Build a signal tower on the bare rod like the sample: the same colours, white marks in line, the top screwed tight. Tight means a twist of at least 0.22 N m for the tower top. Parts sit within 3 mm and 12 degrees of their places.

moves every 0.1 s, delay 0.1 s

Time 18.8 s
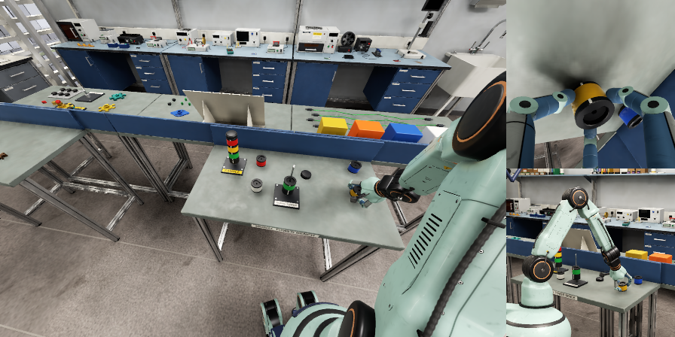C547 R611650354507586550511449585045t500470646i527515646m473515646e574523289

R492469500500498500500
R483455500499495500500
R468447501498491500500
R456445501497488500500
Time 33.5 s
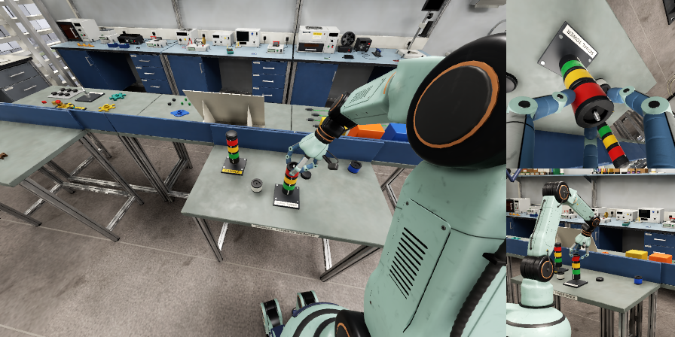C547 R538616357459591498409459497046t500470645i528516646m473516646e552517284

Rm514496496
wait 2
Rt500503499i490497497m509498497
R500500500500499500500t500501500i498499500m502499500
Rt500498500i501501500m499501500
Rt500496500i503502500m497502500
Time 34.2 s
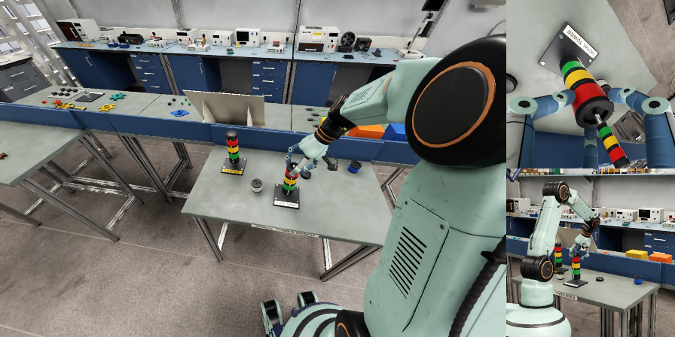C547 R538617357459591498409459496049t500469645i529517646m471516646e552517284

Rt500493500i505503500m494504500
R500499500t500493501i506503500m494504500
R500494500t500494501
R500488500
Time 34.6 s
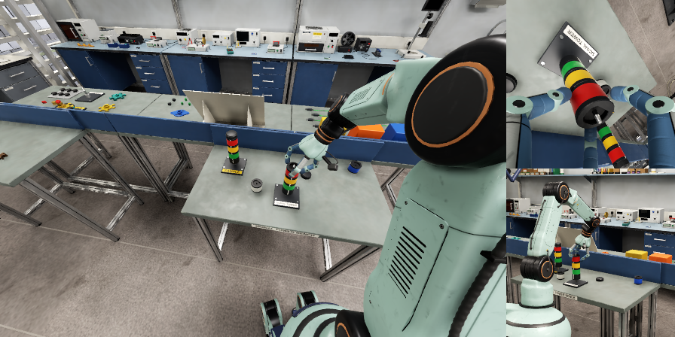C547 R538616357459591498409459496063t500461646i535520646m466520646e552517284

R503476503500500499500
R508467508500500496500
R517472518500500492500
R525485527501499488500
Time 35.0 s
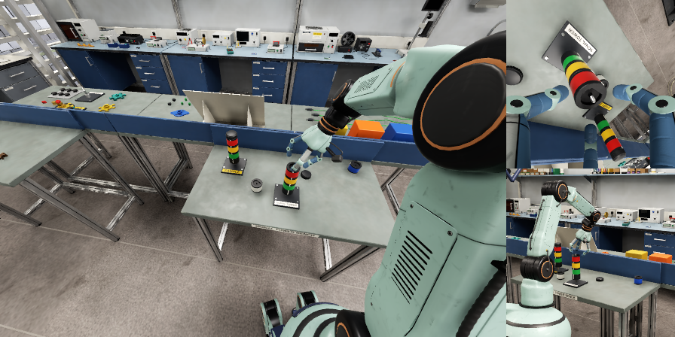C547 R542604361465594498407465496065t500460646i536520646m465520646e552516283

R530504534501498485500m500500501
R532521536501498484500
R532536535501499484500
R531546533502499485500
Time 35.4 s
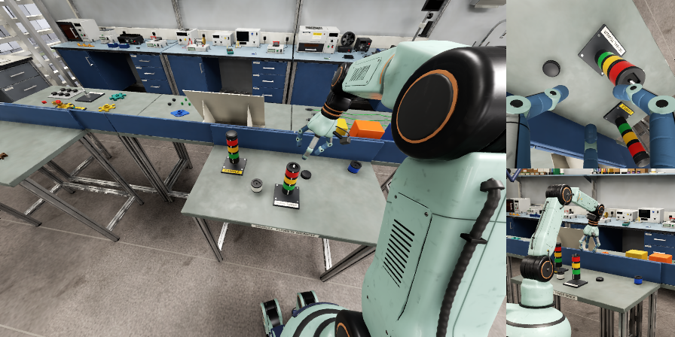C547 R554609374483599498402483494065t500460646i536520646m465521647e554524295

R524551527501499488500
R517551518501499491500
R509547509
R503540502501500498500
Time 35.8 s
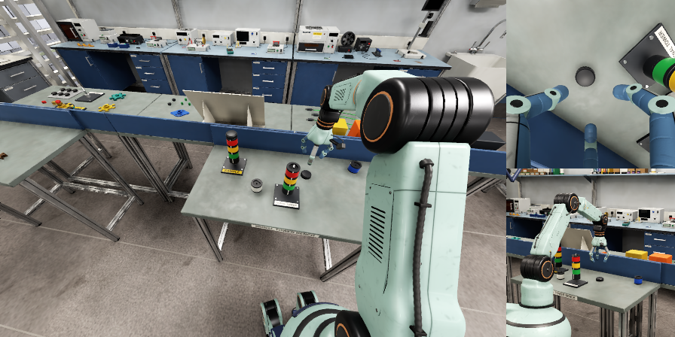C547 R564630384499600499400499492065t500460646i536520646m465521647e555534307

R500527500
R499514500
R500505500
hold
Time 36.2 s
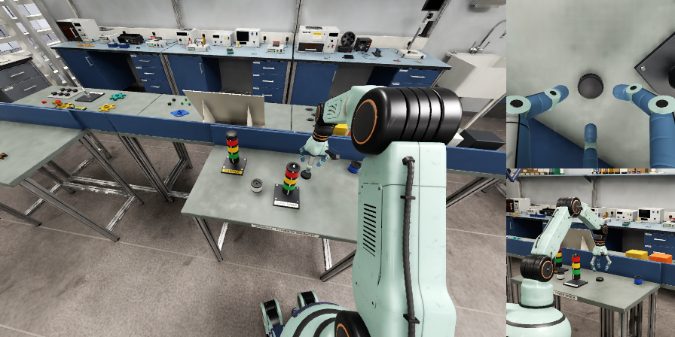C547 R564640384500600499400500492065t500460646i536520646m465521647e555537309

hold
hold
R499503500
R498507500500499500500
R498515501
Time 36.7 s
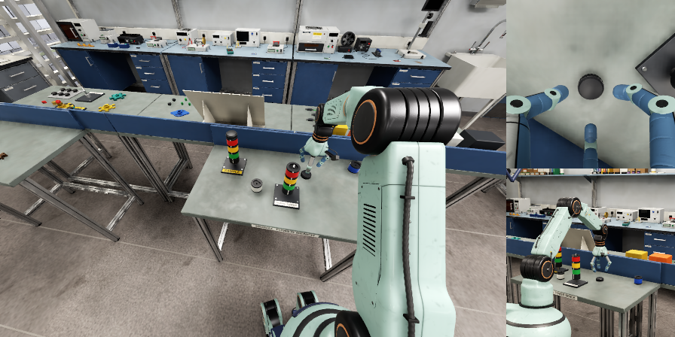C547 R564641385500600500400500492065t500460646i536520646m465521647e555537310

R498522501
R499524501501500499500
R500523500
R500519500
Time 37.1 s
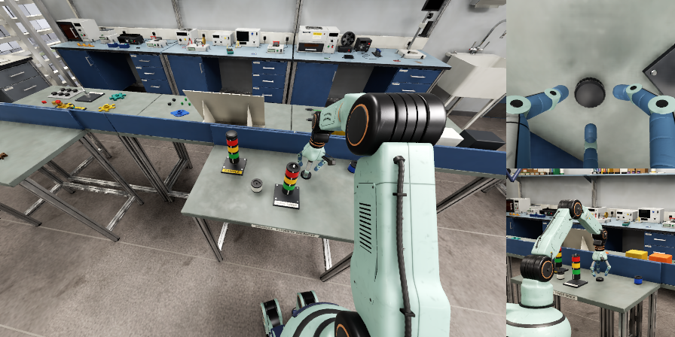C547 R563650385500600500400500491065t500460646i536520646m465521647e555541313

R500514500
R500507500t500503500i495498500m505497499
R500503500i497499501m502498500
Rt500504500i495498500m506497499
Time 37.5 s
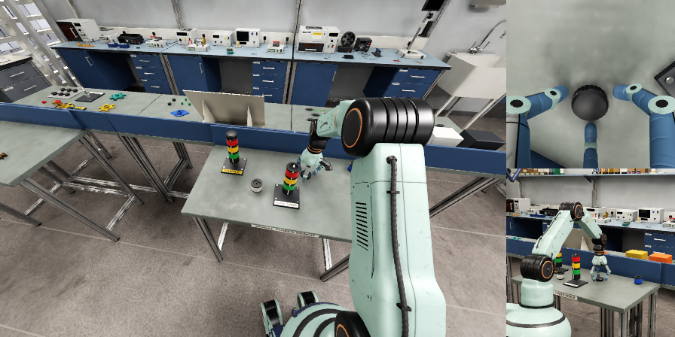C547 R563655385501600500400501491061t500461646i534519646m467519647e555543315

Rt500504500i497498500m504498500
Rt500511500i490494500m510495500
Rt500503500i495497499m504497499
Rt500503500i497498500m503498500
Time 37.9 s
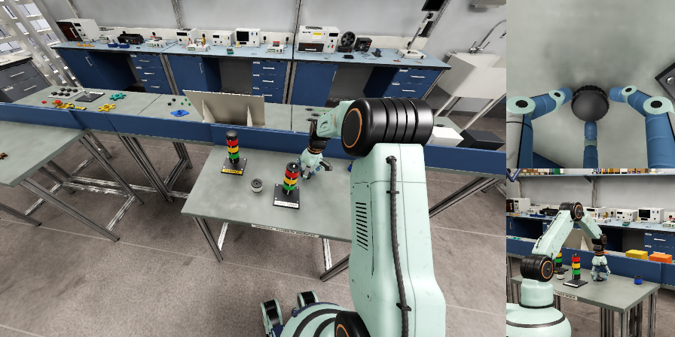C547 R563655385501600500400501491047t500469647i528516647m473516647e555543315

Rt500503499i496498499m504497499
Rt500508498i491495497m510495497
Rt500512496i486492494m515492494
hold
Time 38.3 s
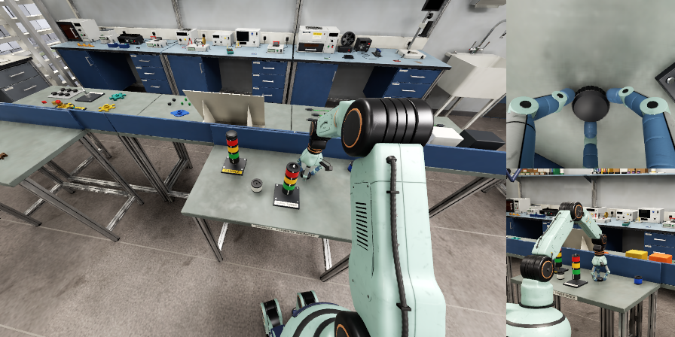C547 R563655385501600500400501491045t500469646i527515646m474515646e555543315

hold
Ri487492495
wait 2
R500494500
R500485500
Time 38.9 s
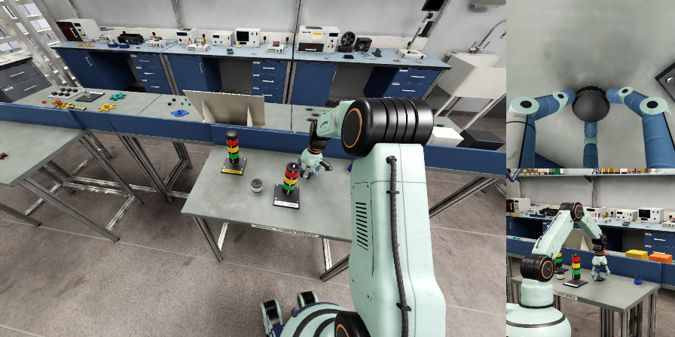C547 R563654385501600500400501491044t500470646i527515646m474515646e555543314

R500469500
R500455500
R499448499500498500500
R497446497499495500500
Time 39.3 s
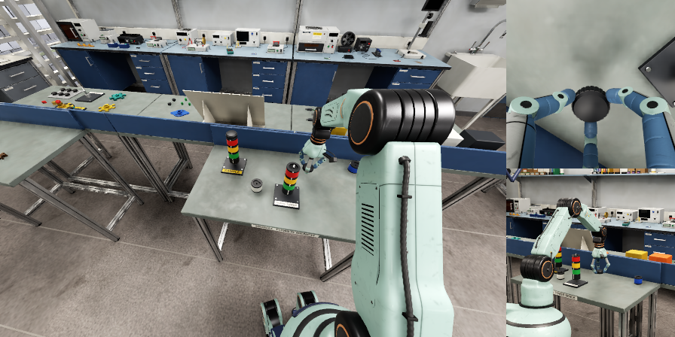C547 R563637385501600501400501490044t500470646i527515646m474515646e554535308

R490447490499486500500
R482447482500475500500
R474447473500463500500
R468448467499454500500
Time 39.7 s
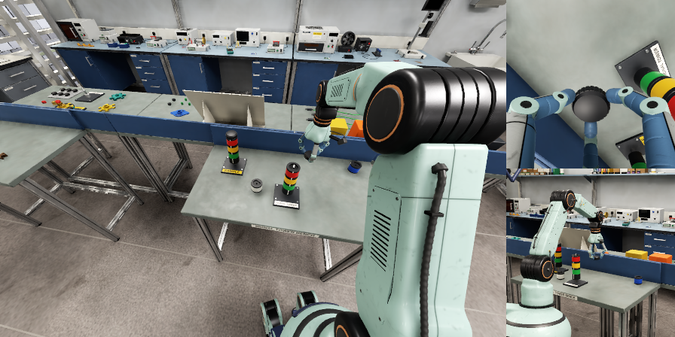C547 R554611375501600501415501448044t500470646i527515646m474515646e551524295

R466456465499451500500
R466467465499451501500
R468482468499455501500
R473493473499461500500
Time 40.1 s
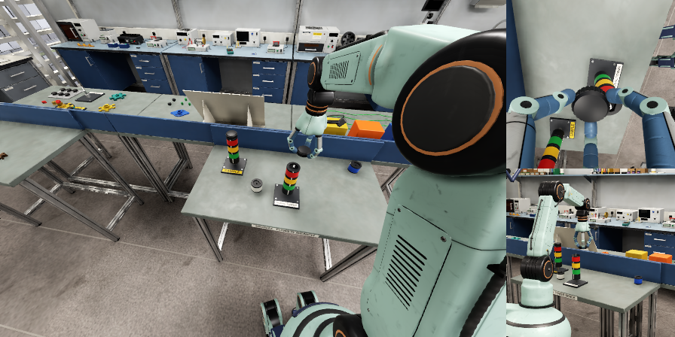C547 R542599362500600501461501408044t500470646i527515646m474515646e547515279

R481499482499473500500
R490500490499486501500
R497500496500494501500
R499500499
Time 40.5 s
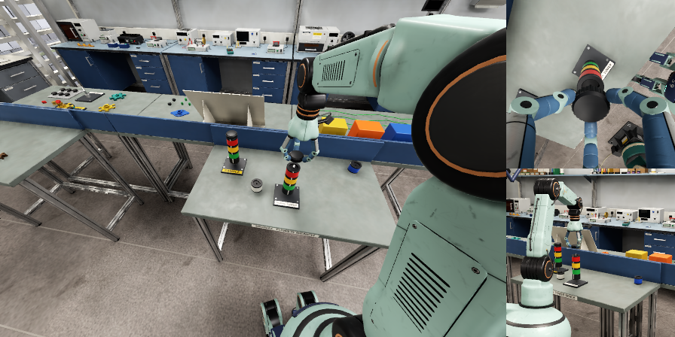C547 R536599357500600501488501401044t500470646i527515646m474515646e546513274

hold
hold
hold
R501501501i487493496m513492495
R501503501
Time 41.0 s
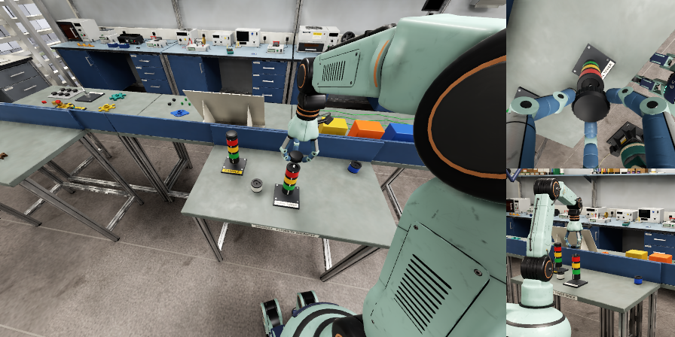C547 R536599357500600501488501401044t500470646i527515646m474515646e546513275

R501506501
R502509501
R501511501
R500511500
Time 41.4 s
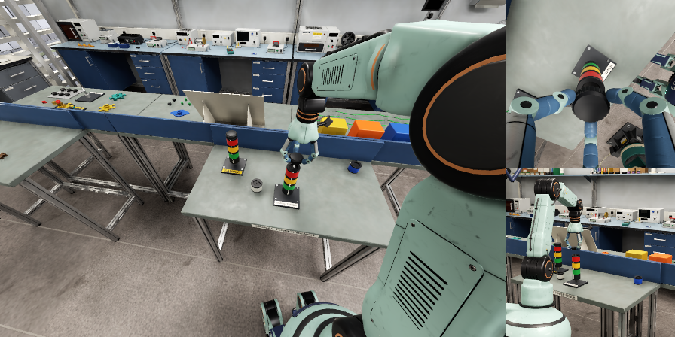C547 R537602357500600501488500401044t500470646i527515646m474515646e546513276

R500512500
R500512500
R500511500
R500509500
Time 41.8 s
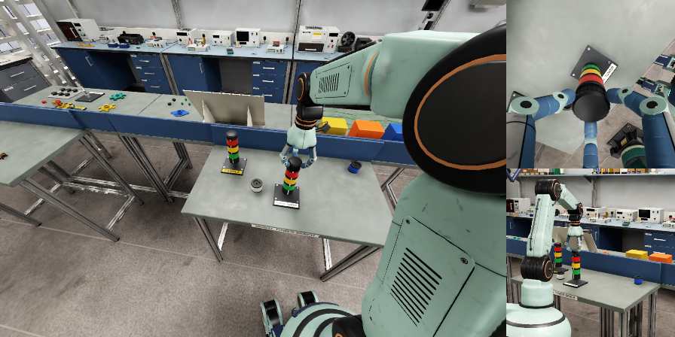C547 R537608357500600500488500401044t500470646i527515646m474515646e546514277

R500507500
R500504500
hold
hold
R501501501500523500500
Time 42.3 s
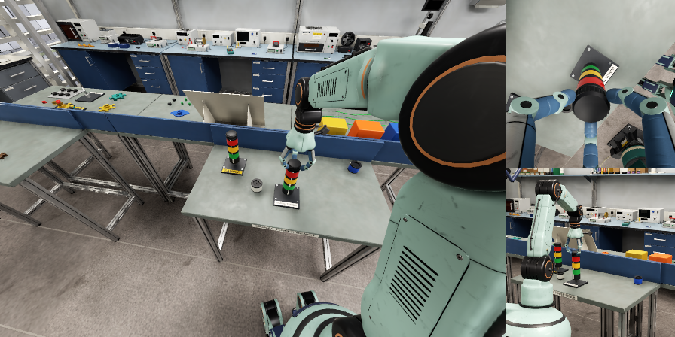C547 R537609357500600500488500401044t500470646i526515646m474515646e546514278

R501501501500547500500
R500501501500555500500
R500501500500555500500
R500501500500556500500
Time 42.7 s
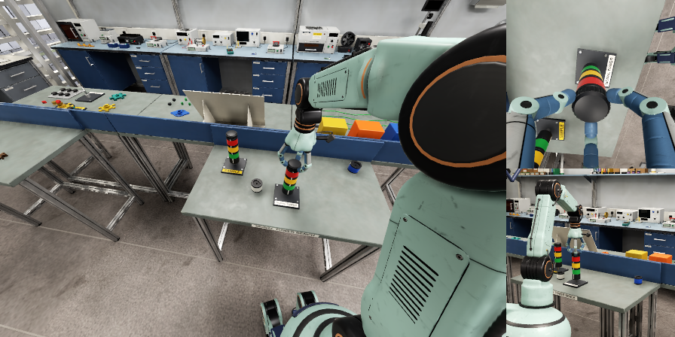C547 R537609357500600501430501428044t500470646i527515646m474516646e546514278

R500501501499556500500
R500501501499556500500i486493495m513491495
R500501501500556500500
R500500500500555500500
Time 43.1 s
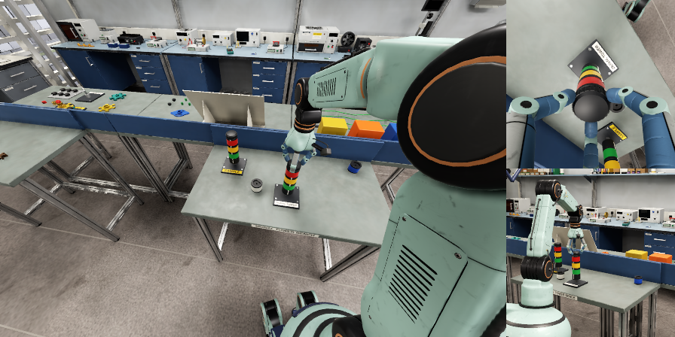C547 R537609357500600500400500503044t500470646i527515646m475515646e546514278

R500500500500556500500
R500501501500556500500
R500501501500555500500
R500500501500556500500
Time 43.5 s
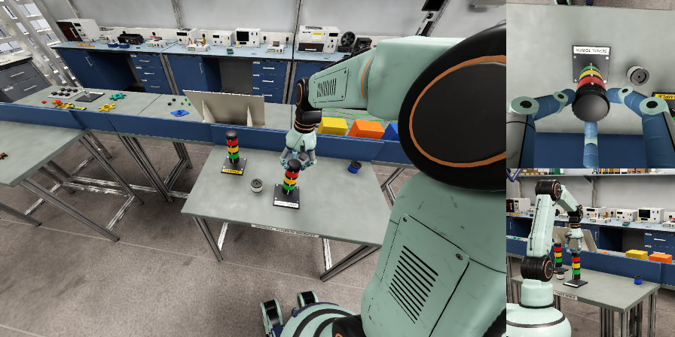C547 R537609357500600500435500576044t500470646i527515646m475515646e546514278

R500500501500556500500
R500501501500556500500
R500500501500555500500
R500500501500555500500
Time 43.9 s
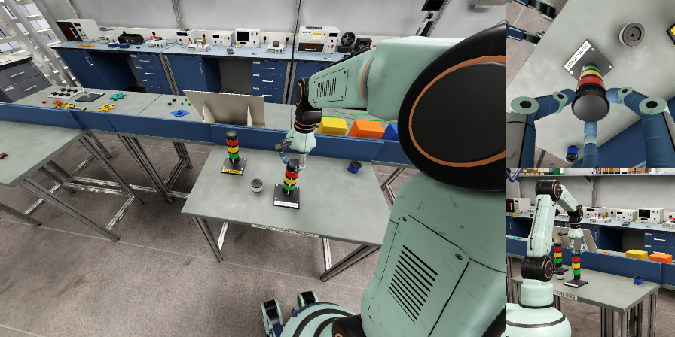C547 R537609357500600500522500598044t500469646i527515646m474515646e546514278

R500500501500556500500
R500500501500556500500
R500500501500556500500
R500500501500555500500
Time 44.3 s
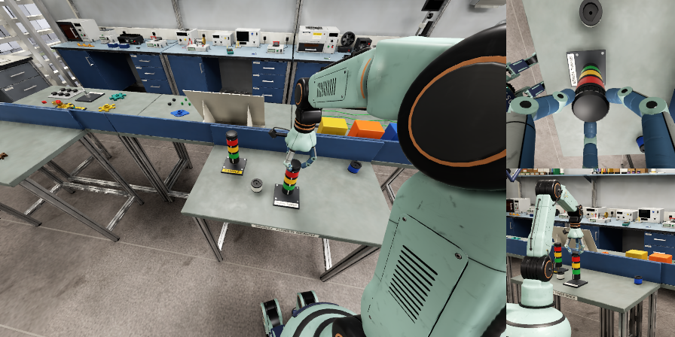C547 R537609357500600500587500549044t500469646i526515646m474514646e546514278

R500500501500556500500
R500500501500556500500
R500500501500556499500
R500500501500556499500
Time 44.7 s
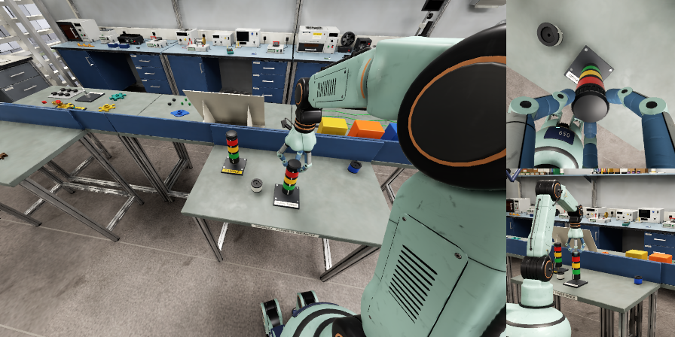C547 R537609357500600500598500478044t500469646i526515646m474514646e546514278

R500500501500555500500
R500500501501555500500
R500500501500552500500
R500500501500532500500
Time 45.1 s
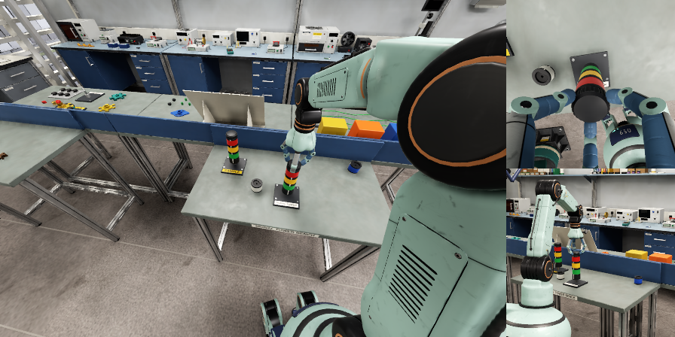C547 R537610357500600500550500414044t500470646i526515646m474515646e546514278

R500500501500512500500
hold
hold
Rt500507497i490494496m511494496
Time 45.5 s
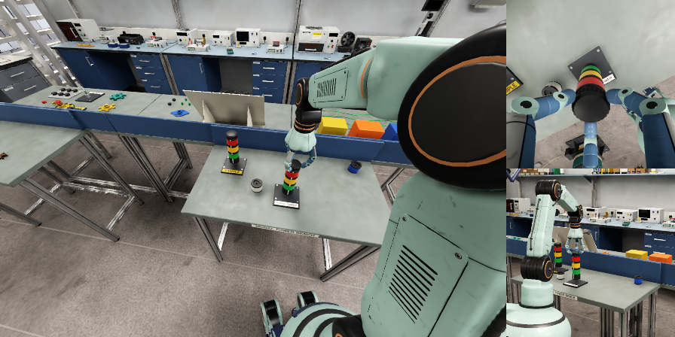C547 R537610357500600500532500405044t500470646i526516646m474515646e546514278

R500500501500499500500t500503499i497498499m504498499
Rt500499500i501500500m499500500
R501500500500495500500t500497500i503501500m497501500
R501500500500474500500t500495500i504502500m496502500
R500501500500452500500
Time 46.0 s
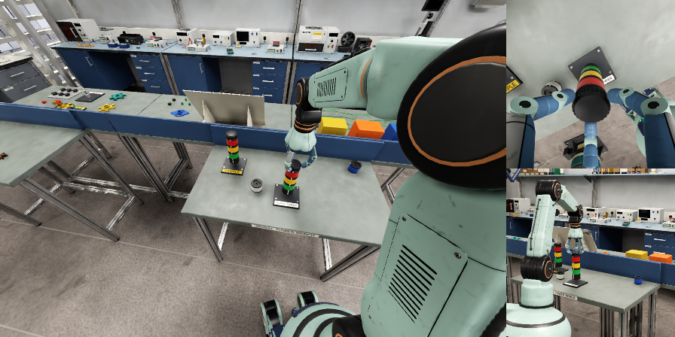C547 R537609357500600500540500408050t500468646i528517646m471516647e546514278

R500501500500443500500
R500501500501442500500t500499500i502501500m499501500
R500500500501440500500t500499501
R500500500500440500500i501500500
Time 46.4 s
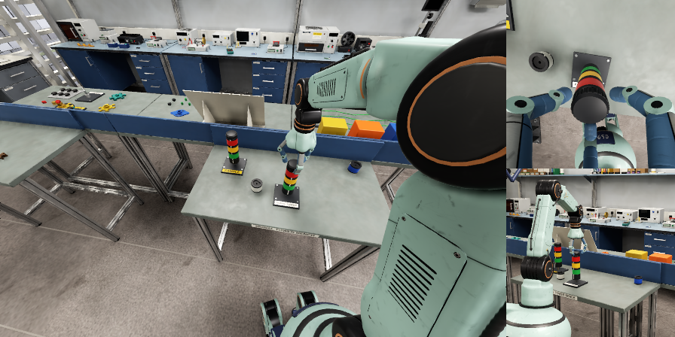C547 R537610357500600501595500469056t500464646i531519647m469518647e546514278

R500500500500440500500t500499500
R500500500500440500500
R500500500500441500500
R500500500500441500500
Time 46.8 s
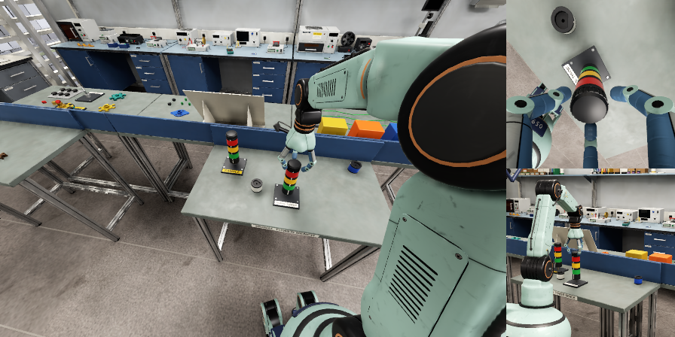C547 R537610357500600501584499555057t500463646i532519647m468518647e546514278

R500501500500440500500
R500501500500441500500
R500500500500441500500
R500500500500440500500
